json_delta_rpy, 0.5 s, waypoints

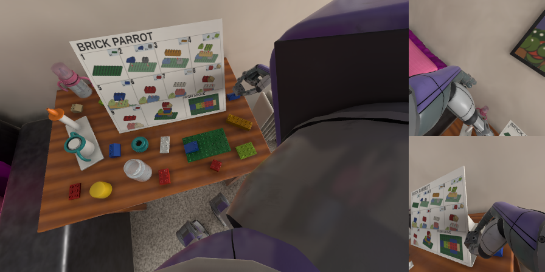R 328 -382 105, 35 75 -56, 93 -33 13, 14, tips 14 27 124, 16 67 125, 7 45 62, -10 44 56. L 418 336 455, 41 -83 -39, -90 -43 -4, 96, tips 15 12 123, 21 -106 124, 4 -106 125, -13 -107 122. Base. Head -40 66. Camera 121 -38 538, 31 -26 -91, -64 -77 0

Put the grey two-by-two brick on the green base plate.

{"right": {"position": {"x": -56.1, "y": 95.7, "z": -29.9}, "rotation": {"roll": 0.4, "pitch": 0.3, "yaw": -4.9}, "grip": 0.00, "thumb": {"thumb_x": 6.5, "thumb_y": 38.8, "thumb_z": -17.1}, "index": {"index_x": 5.9, "index_y": -37.7, "index_z": -19.0}, "middle": {"middle_x": 0.0, "middle_y": 0.0, "middle_z": 0.1}, "ring": {"ring_x": 0.0, "ring_y": 0.0, "ring_z": 0.1}}, "left": {"position": {"x": 0.0, "y": 0.1, "z": 0.2}}}
